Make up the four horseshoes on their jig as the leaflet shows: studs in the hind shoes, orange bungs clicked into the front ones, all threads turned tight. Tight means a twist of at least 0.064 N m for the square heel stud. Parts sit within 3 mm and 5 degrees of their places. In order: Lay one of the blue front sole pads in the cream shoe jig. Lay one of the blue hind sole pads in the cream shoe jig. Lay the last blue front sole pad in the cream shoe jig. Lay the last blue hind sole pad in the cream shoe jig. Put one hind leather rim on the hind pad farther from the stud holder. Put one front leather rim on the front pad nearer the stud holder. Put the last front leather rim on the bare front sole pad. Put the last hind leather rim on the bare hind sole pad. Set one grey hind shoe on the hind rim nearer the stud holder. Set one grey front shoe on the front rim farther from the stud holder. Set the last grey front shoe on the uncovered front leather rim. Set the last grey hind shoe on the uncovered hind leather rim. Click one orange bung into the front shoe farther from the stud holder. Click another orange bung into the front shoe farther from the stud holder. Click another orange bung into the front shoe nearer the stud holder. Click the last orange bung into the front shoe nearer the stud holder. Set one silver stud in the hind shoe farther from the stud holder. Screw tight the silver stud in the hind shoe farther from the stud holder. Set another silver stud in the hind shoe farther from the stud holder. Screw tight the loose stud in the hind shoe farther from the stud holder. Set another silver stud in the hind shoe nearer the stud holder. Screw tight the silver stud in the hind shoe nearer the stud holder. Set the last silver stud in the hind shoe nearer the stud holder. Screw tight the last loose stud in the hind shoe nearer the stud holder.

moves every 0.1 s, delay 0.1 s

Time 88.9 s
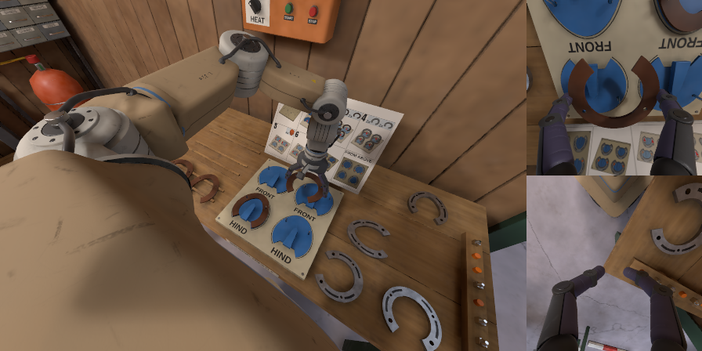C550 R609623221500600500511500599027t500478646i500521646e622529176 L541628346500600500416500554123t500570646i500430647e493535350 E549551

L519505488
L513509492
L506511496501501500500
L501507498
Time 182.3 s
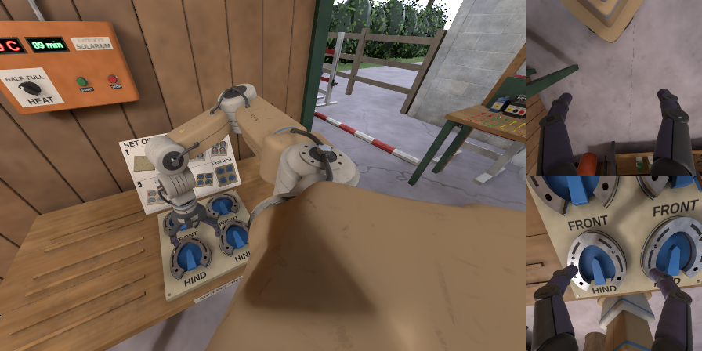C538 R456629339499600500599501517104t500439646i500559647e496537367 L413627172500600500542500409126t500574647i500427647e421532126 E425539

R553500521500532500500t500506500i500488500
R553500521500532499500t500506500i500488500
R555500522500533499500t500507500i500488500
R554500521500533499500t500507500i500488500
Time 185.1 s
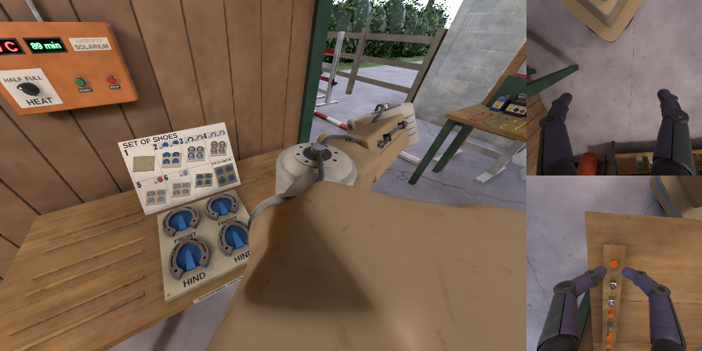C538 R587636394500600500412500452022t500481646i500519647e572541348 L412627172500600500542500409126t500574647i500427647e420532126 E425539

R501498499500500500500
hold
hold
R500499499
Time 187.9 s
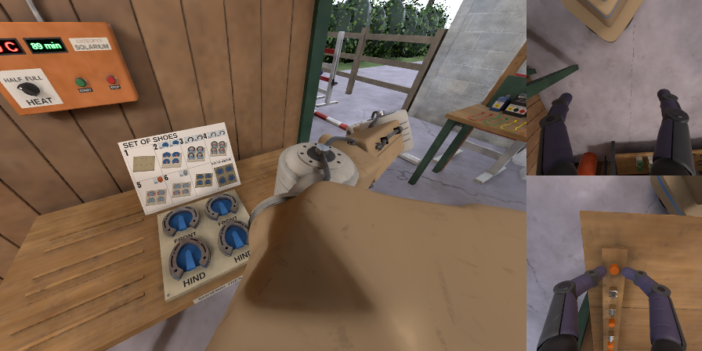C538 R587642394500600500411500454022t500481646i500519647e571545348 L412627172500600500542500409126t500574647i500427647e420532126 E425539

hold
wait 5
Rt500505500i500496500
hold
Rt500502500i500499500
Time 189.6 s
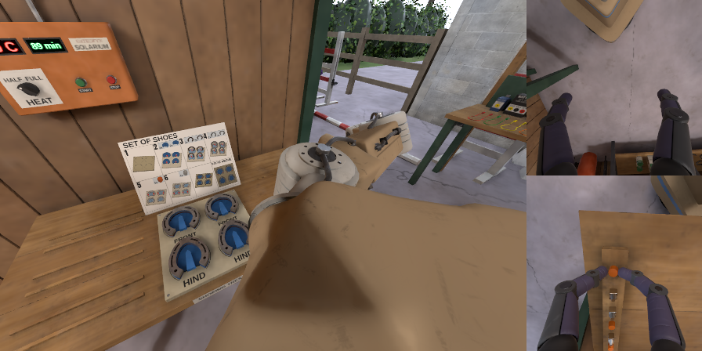C538 R587642394500600501411500454014t500482646i500513645e570546348 L412627172500600500542500409126t500574647i500427647e420532126 E425539

hold
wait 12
R500497499
hold
Rt500504499i500498500
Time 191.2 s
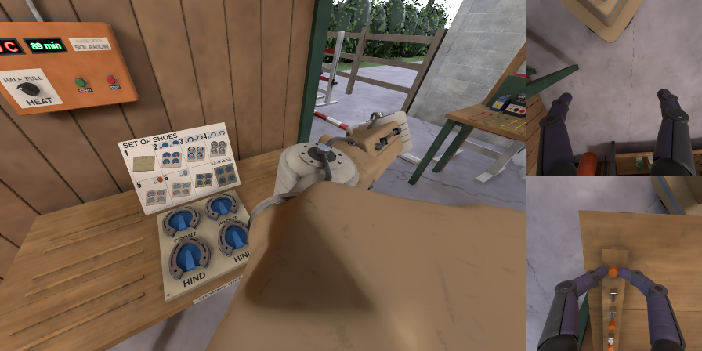C538 R587642394500600501411500454013t500484645i500513645e570546348 L412627172500600500542500409126t500574647i500427647e420532126 E425539

Ri500497499
hold
Ri500496499
Rt500503500
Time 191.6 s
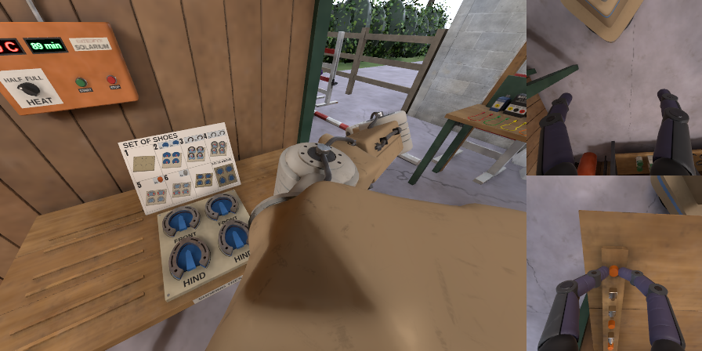C538 R587642394500600501411500454012t500485645i500513645e570546348 L412627172500600500542500409126t500574647i500427647e420532126 E425539

hold
R501497499t500503499
R501487499t500503499i500495498
R499477498
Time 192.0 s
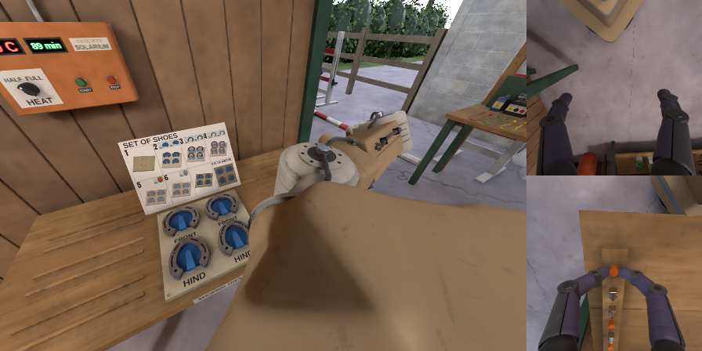C538 R587641394500600500411500454011t500485646i500513646e571544348 L412627172500600500542500409126t500574647i500427647e420532126 E425539

R490474495500499500500t500503499e510485490
R477476492499498500500
R460485490500496500500e510486488
R446494486500494500500e507490491
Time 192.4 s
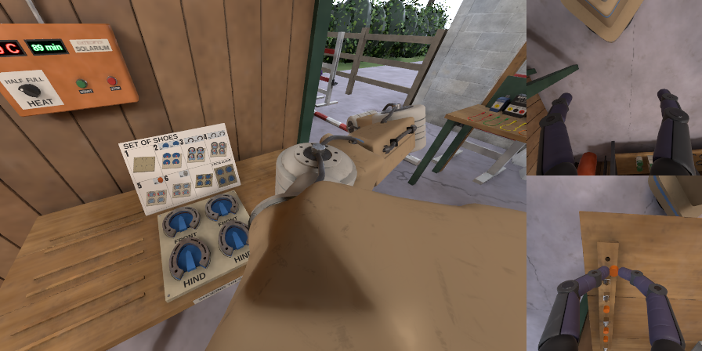C538 R580632392500600500412500452011t500485646i500513645e575538343 L412628172500600500542500409126t500574647i500427647e420533126 E425539

R441498484500494501500e502495497
R440499485500494501500e496494505
R442499485499494501500
R442499484499493501500
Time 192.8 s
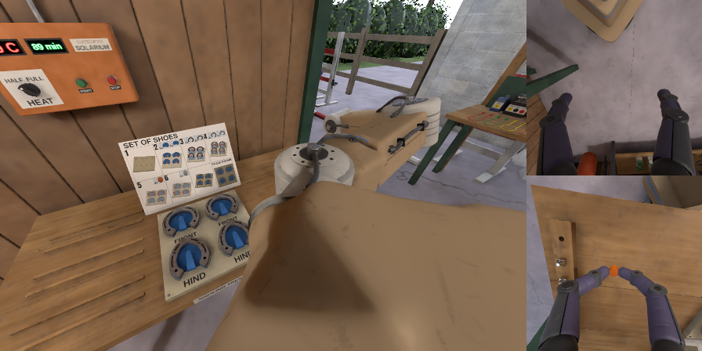C538 R557631387501600501417501445011t500485646i500513645e576536343 L412627172500600500542500409126t500574647i500427647e420532126 E425539

R441499484499493501500
R444499485499494501500
R442498486500494501500e473500525
R443498486500494501500
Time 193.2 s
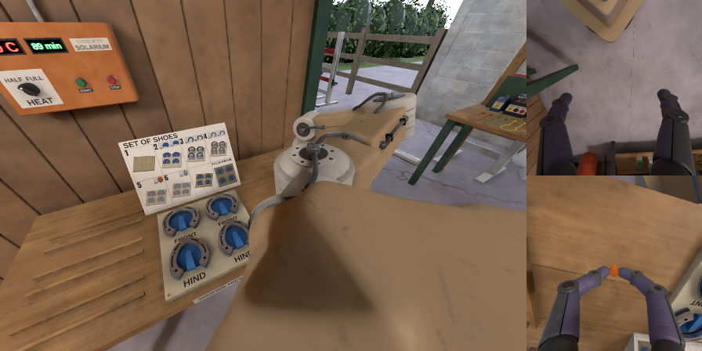C538 R531631380500600500423501437011t500485646i500513645e568537351 L413627172500600500542500409126t500574647i500427647e420532126 E425539

R443499484499494501500
R444499485499494500500
R444498485500494500500
R444498485500494501500
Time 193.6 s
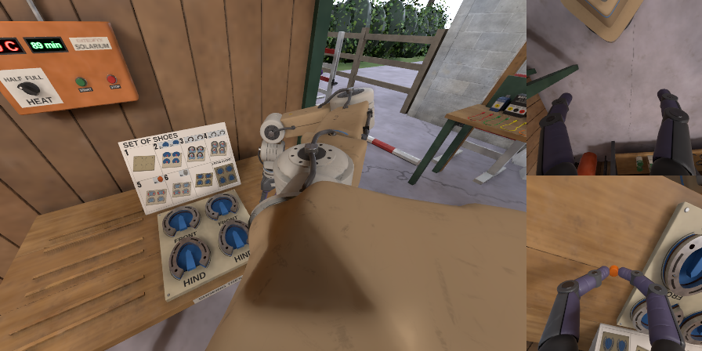C538 R506631374500600500429500430011t500485646i500513645e552537363 L413627172500600500542500409126t500574647i500427647e420532126 E425539

R442498485500493501500
R442499485500493501500
R443499485500494501500
R444498485500494500500e441503503
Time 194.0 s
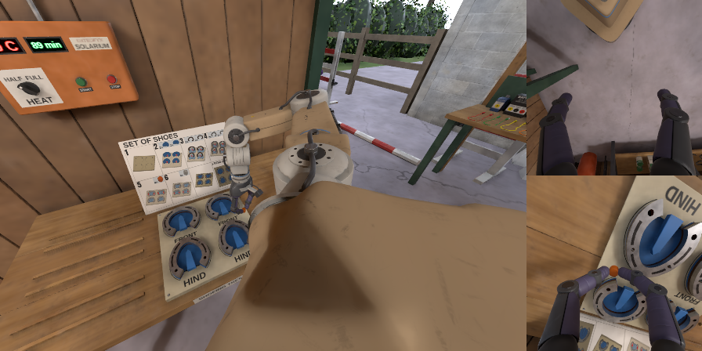C538 R478631367500600500437500422011t500485646i500513645e523542371 L413627172500600500542500409126t500574647i500427647e421532126 E425539

R443498485500494500500e438499498
R443498486500494501500e439500493
R444498485500494501500e444497487
R443498484501494501500e441492481
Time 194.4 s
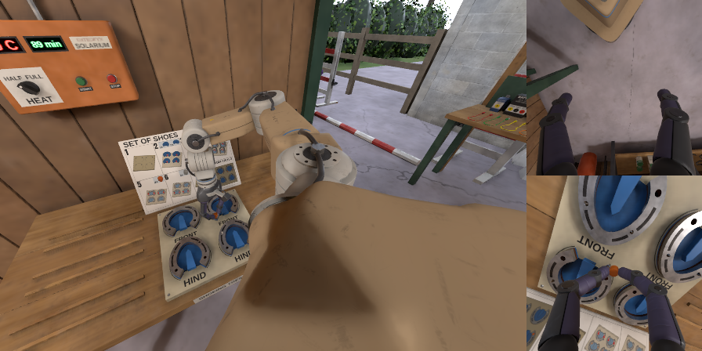C538 R456631362500600500443500418011t500485646i500513645e504541369 L413627172500600500542500409126t500574647i500427647e421532126 E425539

R446498486501494501500e444492477
R453498488501495500500
R465497491500496501500
R479498494500497501500
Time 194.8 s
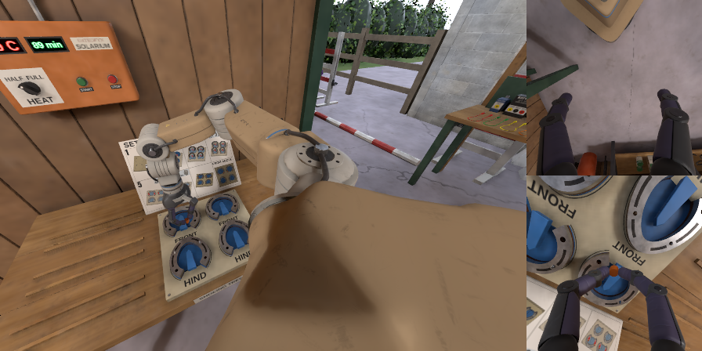C538 R430631355501600500451500413011t500485646i500513645e477539358 L413627172500600500542500409126t500574647i500427647e421532126 E425539

R486499496
R487500496500499501500
R486502495500498501500
R487503496501498500500
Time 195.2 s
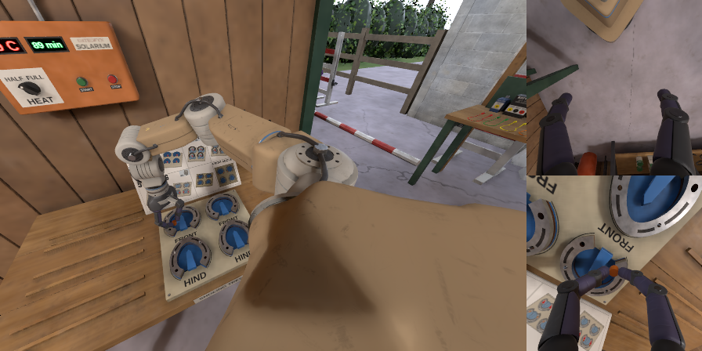C538 R422631353500600500454500411011t500485646i500513645e471540353 L413627172500600500542500409126t500574647i500427647e421532126 E425539

R491505497
R495506498
R498503499
hold
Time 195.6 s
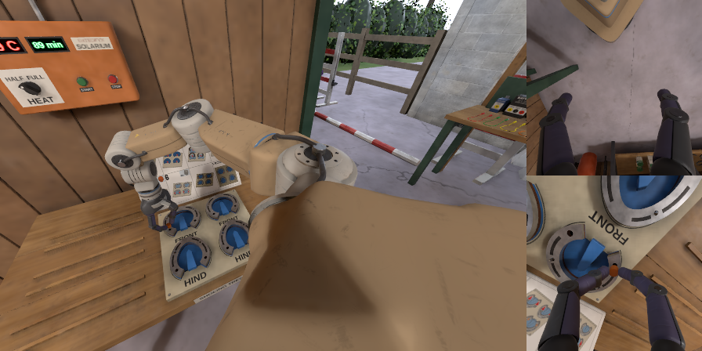C538 R418634352500600500455500411011t500485646i500513645e468542349 L414627172500600500542500409126t500574647i500427647e421532126 E425539

hold
hold
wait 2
R503499500
hold
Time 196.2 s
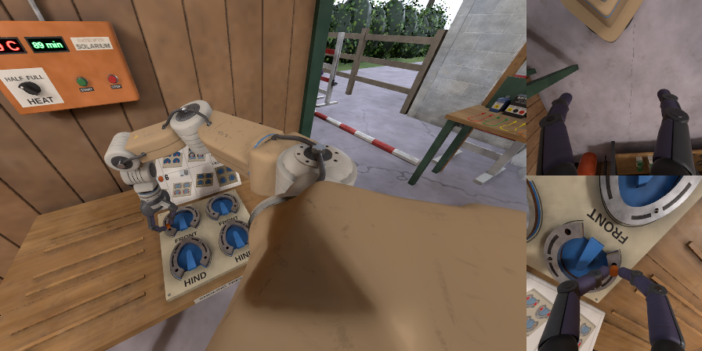C538 R418634352500600501455500411011t500485646i500513645e468542349 L413627172500600500542500409126t500574647i500427647e421532126 E425539

hold
hold
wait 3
R501501499499499500500
R501503499
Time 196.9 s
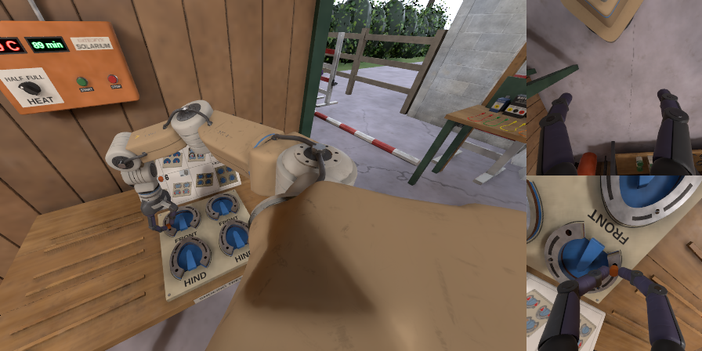C538 R418635352500600500456500410011t500485646i500513645e468542349 L413627172500600500542500409126t500574647i500427647e421532126 E425539

R501502499
R501500499
R501500499
R502500499
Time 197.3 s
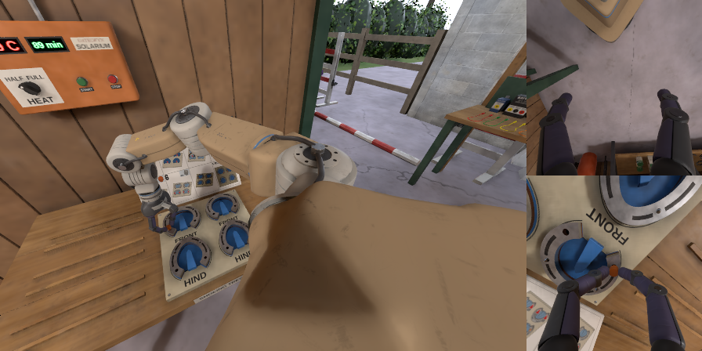C538 R418636352500600500456500410011t500485646i500513645e467543349 L413627172500600500542500409126t500574647i500427647e421532126 E425539

R502500499
hold
hold
hold
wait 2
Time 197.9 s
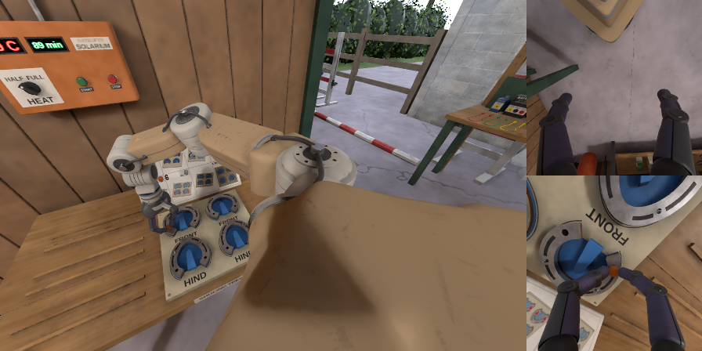C538 R418636352500600500456500410011t500485646i500513645e467543349 L413627172500600500542500409126t500574647i500427647e421532126 E425539

Rt500508497i500488495
Rt500514494i500479490
Rt500518492i500475487
hold
Rt500512495i500483492
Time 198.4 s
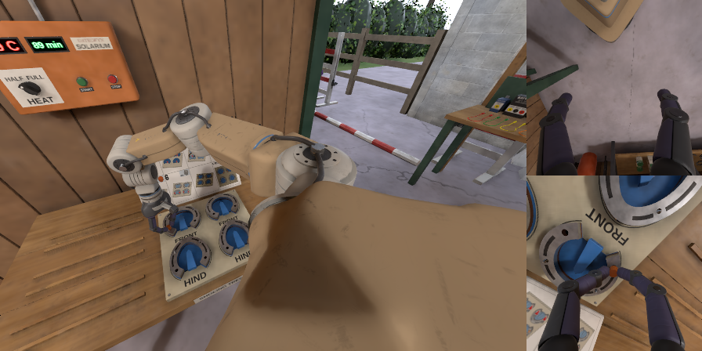C538 R418636352500600500456500410008t500486645i500511645e467543349 L413627172500600500542500409126t500574647i500427647e421532126 E425539

R501500499t500507497i500490496
R501501499
R502502499t500509497i500489496
R502502499t500511496i500486494
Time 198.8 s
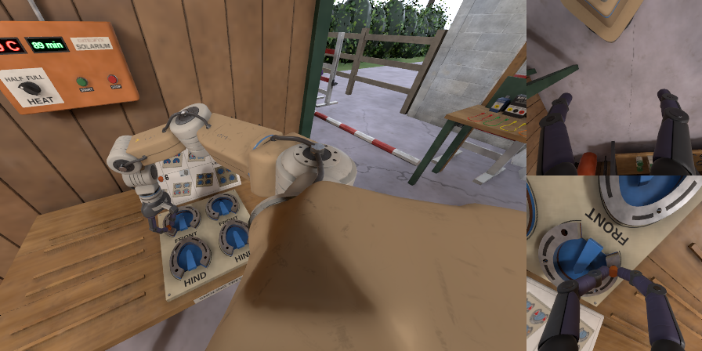C538 R418637352500600500456500410009t500485645i500511645e467543349 L413627172500600500542500409126t500574647i500427647e421532126 E425539

R502503499t500513495i500484493
R502504499t500515494i500481491
R502504499t500517493i500479490
R502504499t500518492i500476488
hold
